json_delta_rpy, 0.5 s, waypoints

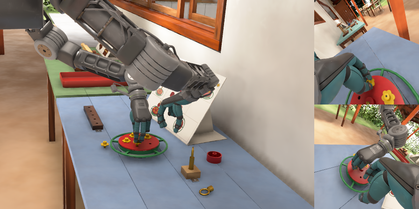R 473 -188 136, 0 3 -100, -26 96 3, 40, tips 15 19 125, 24 74 125, 7 74 125, -10 40 66. L 399 -102 71, -1 -5 -100, 25 97 -5, 5, tips 15 -34 125, 23 -55 125, 6 -54 126, -10 -42 56. Base. Camera -281 -1199 640, 54 78 -32, 83 -55 6

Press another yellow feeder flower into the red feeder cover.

{"right": {"position": {"x": 0.1, "y": 0.0, "z": 0.1}, "thumb": {"thumb_x": -0.1, "thumb_y": 0.1, "thumb_z": 0.0}, "middle": {"middle_x": -0.1, "middle_y": 0.9, "middle_z": 0.0}, "ring": {"ring_x": 0.0, "ring_y": 0.3, "ring_z": -0.3}}, "left": {"position": {"x": 0.3, "y": 0.1, "z": -7.5}, "grip": 0.00, "thumb": {"thumb_x": 1.4, "thumb_y": -15.6, "thumb_z": -5.1}, "index": {"index_x": -0.7, "index_y": 5.7, "index_z": -2.0}, "middle": {"middle_x": -0.3, "middle_y": 7.2, "middle_z": -3.3}, "ring": {"ring_x": 0.0, "ring_y": 0.4, "ring_z": 0.7}}, "base": {"forward": 0.0, "left": 0.1, "turn_left": 0.0}}
